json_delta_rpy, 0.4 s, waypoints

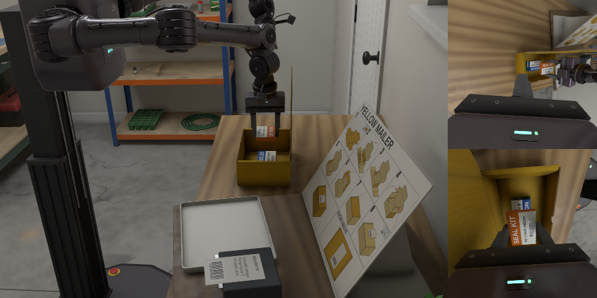R 565 -3 123, 0 5 -100, -100 -3 0, 55. L 579 217 249, 19 -50 -85, -10 -87 49, 0. Base. Camera 640 -1331 728, -14 89 -44, 99 12 -5

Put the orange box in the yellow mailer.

{"right": {"position": {"x": 1.5, "y": 4.2, "z": -6.0}, "rotation": {"roll": 0.3, "pitch": 0.0, "yaw": -0.2}, "grip": 0.46}, "left": {"position": {"x": 0.4, "y": -1.6, "z": 0.6}, "rotation": {"roll": 0.1, "pitch": -0.1, "yaw": 0.0}}, "base": {"forward": -0.1, "left": 0.1, "turn_left": 0.0}}
